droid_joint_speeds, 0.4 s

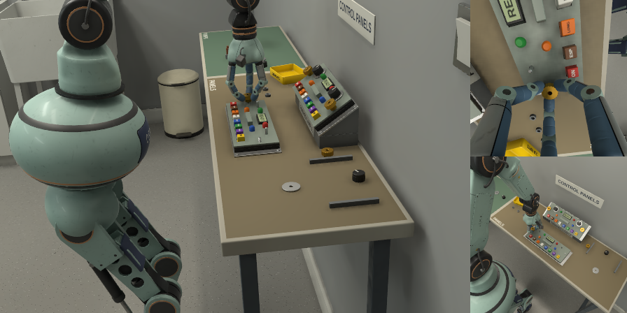R joints -6 19 131 -3 23 -129, 345 37 43, 0 0 -100, -73 68 0, 18, tips 0 -16 146, 17 8 146, -14 9 146. Torso joints 289. Base. Camera 231 -1361 542, 4 90 -43, 99 -8 -7

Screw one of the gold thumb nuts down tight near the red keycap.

[0.00, 0.00, 0.01, 0.01, 0.00, 2.02, 0.98, 0.000, 0.008, -0.005, -0.009, -0.005, -0.008, 0.007, -0.005, -0.006, 0.000, 0.000, 0.000, 0.000]
